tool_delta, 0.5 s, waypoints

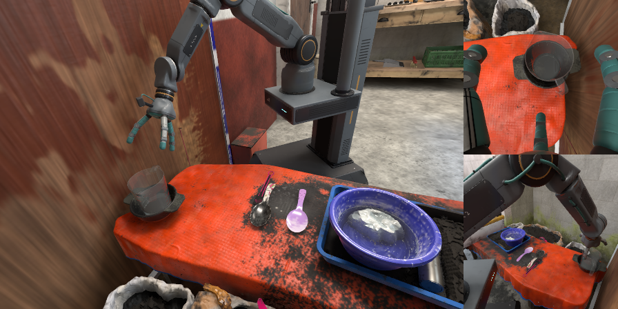R -293 328 614, -27 78 -56, -60 32 73, 142, tips 0 -82 147, 71 41 146, -71 41 147. Camera 1024, -7 54 84, 99 12 0

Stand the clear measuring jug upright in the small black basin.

R489502479506511500500t500500500i500500500m500501500
